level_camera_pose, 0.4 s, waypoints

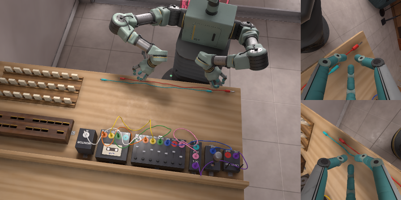R -56 1433 992, -52 85 7, 84 53 -11, 22, tips 0 -19 147, 16 10 146, -17 9 146. L 426 1432 936, 52 85 -6, 84 -53 -10, 24, tips 0 19 147, 18 -10 147, -17 -10 147. Base. Camera 1511, 1 87 50, 100 -1 0
R486858498448585507584553489022t500500500i500500500m500500500 L606858484552585494584447490024t500500500i500500500m500500500 B500500500

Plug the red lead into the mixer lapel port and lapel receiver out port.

R477859501448585507584553489021 L606858484552585494584447490023t500501499i500501500
